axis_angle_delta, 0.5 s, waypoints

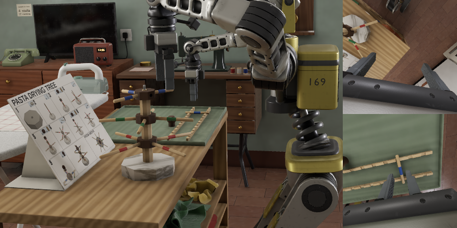R 418 -584 886, 0 0 -100, 0 -100 0, 29. L 300 345 1135, 0 0 -100, -42 91 0, 110. Base. Camera -47 1684 1391, 23 -94 -24, -97 -23 -4

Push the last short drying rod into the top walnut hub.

right position: -0.1 0.1 -6.2
left position: 0.0 0.0 0.0
base: 0.0 0.0 0.0
